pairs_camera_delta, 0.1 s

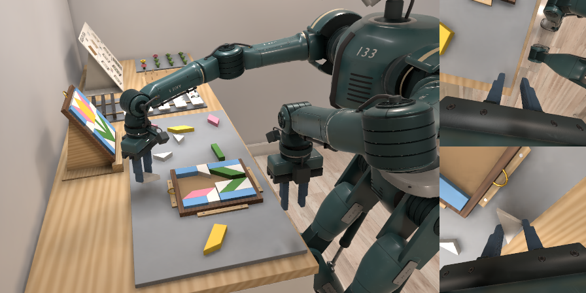R -210 75 1118, 2 89 46, -35 44 -82, 36. L 166 126 917, 5 88 46, 97 -15 20, 30. Base. Camera 645, -6 -88 -47

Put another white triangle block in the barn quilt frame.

R: position x=+29 y=-12 z=-1 rotation rx=+0.2 ry=+1.6 rz=+0.1 grip=-36 | L: position x=+0 y=+0 z=+0
